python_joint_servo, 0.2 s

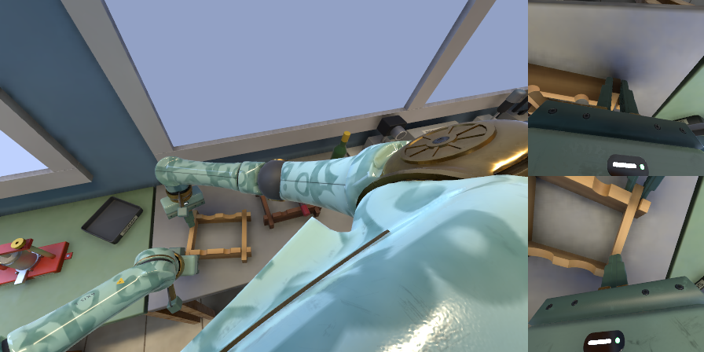R joints 47 9 -51 56 85 -105 74, 478 -93 60, -19 17 -97, 18 97 14, 0. L joints 60 13 -107 87 56 -64 70, 388 -16 30, 24 -21 -95, 66 75 0, 14. Torso joints 398. Base. Head -45 52. Camera 99 -53 688, 44 -43 -79, -71 -71 0
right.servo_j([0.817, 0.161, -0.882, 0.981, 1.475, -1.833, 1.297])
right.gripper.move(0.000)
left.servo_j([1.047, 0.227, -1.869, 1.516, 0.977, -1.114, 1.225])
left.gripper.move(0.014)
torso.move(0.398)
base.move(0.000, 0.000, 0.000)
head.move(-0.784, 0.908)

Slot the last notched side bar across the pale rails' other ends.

right.servo_j([0.817, 0.149, -0.883, 0.943, 1.457, -1.803, 1.264])
left.servo_j([1.040, 0.217, -1.871, 1.488, 0.988, -1.104, 1.207])
left.gripper.move(0.000)
